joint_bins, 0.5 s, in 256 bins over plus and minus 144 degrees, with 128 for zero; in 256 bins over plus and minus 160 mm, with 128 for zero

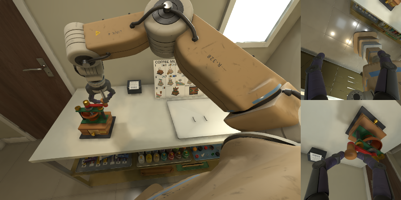R joints 119 -3 -119 70 -65 13 78, 541 -92 235, 39 -3 -92, 7 100 0, 26, tips 0 -22 145, 0 20 146. L joints 170 21 -142 98 -81 66 -133, 316 299 439, 0 0 -100, 0 -100 0, 126, tips 0 75 146, 0 -74 147. Torso joints 510. Base. Head -36 42. Camera 89 -48 586, 60 -44 -67, -58 -81 0

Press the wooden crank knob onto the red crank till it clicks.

128 128 128 128 128 128 128 123 128 115 128 128 142 129 128 128 128 128 128 128 128 255 128 128 128 128 128 128 128 128 128 128 128 128
